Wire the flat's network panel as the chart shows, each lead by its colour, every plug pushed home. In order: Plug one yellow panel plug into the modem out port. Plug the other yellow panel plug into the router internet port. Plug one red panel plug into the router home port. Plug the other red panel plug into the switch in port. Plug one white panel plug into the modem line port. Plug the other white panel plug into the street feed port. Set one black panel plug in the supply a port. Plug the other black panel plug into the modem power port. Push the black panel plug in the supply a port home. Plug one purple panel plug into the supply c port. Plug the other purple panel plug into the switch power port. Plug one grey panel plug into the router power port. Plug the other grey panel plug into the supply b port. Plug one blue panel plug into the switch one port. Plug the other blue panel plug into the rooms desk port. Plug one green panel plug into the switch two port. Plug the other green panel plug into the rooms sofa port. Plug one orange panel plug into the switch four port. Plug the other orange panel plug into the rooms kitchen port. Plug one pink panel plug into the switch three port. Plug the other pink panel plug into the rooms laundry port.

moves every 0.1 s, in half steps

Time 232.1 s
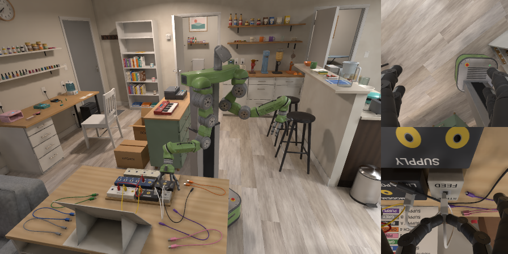C525 R449727512490576436599502487126t518401632i518582643m482508644r482490643e512695602 L670696638500600500422500438126t518574647i518426647m482426647r482574647e602661660

hold
hold
hold
hold
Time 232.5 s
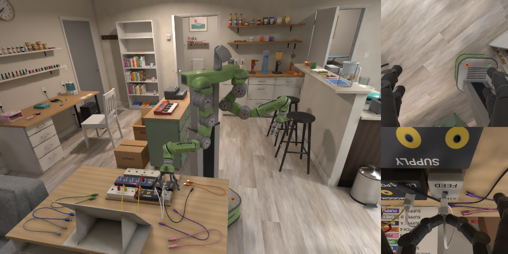C525 R449727512490576436599502487126t518401632i518582643m482508644r482490643e512695602 L670696638500600500422500438126t518574647i518426647m482426647r482574647e602661660

hold
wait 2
R503498500
R506498501
R504500502
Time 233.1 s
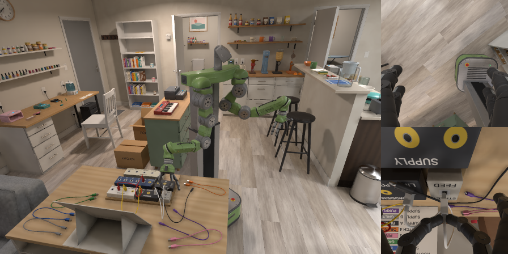C525 R450727512490576436599502487126t518401632i518582643m482508644r482490643e512695602 L670696638500600500422500438126t518574647i518426647m482426647r482574647e602661660

R501504502
R500506500
R500508500
R498508501
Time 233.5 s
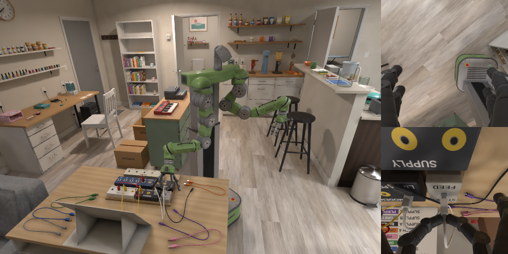C525 R450728512490576436599502487126t518401632i518582643m482508644r482490643e513695602 L670696638500600500422500438126t518574647i518426647m482426647r482574647e602661660

R500510503
R501510502
R501512502502500499500
hold
